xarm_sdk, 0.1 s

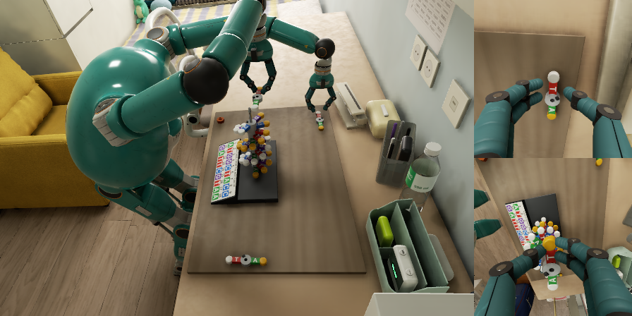R 455 -54 1062, 2 -10 -100, 99 -14 3, 10, tips 0 -18 145, 12 10 146, -12 9 146. L 667 177 807, -4 -9 -100, 100 -1 -3, 30, tips 0 24 146, 12 -23 146, -12 -23 147. Base. Camera 498 -884 1588, -13 71 -69, 99 6 -13
right.set_servo_cartesian([454.6, -54.0, 1061.7, 178.0, 5.3, 81.9])
right.set_gripper_position(70)
right.move_thumb(0.0, -17.9, 145.2)
right.move_index(11.5, 10.3, 146.5)
right.move_middle(-11.5, 8.9, 146.0)
left.set_servo_cartesian([666.9, 176.8, 807.4, -178.0, 5.1, 89.5])
left.set_gripper_position(201)
left.move_thumb(0.0, 24.1, 145.7)
left.move_index(11.5, -22.5, 146.4)
left.move_middle(-11.5, -23.1, 146.8)
base.move(0.0, 0.0, 0.0)

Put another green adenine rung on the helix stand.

right.set_servo_cartesian([451.6, -57.4, 1061.7, 178.0, 5.3, 81.9])
right.set_gripper_position(0)
right.move_thumb(0.0, -2.0, 139.0)
right.move_index(11.5, -2.7, 141.2)
right.move_middle(-11.5, -1.4, 141.6)
left.set_servo_cartesian([667.0, 176.8, 800.5, -178.0, 5.1, 89.5])
left.set_gripper_position(203)
left.move_thumb(0.0, 24.2, 145.7)
left.move_index(11.5, -22.4, 146.4)
left.move_middle(-11.5, -23.2, 146.8)
base.move(0.1, 0.0, 0.0)
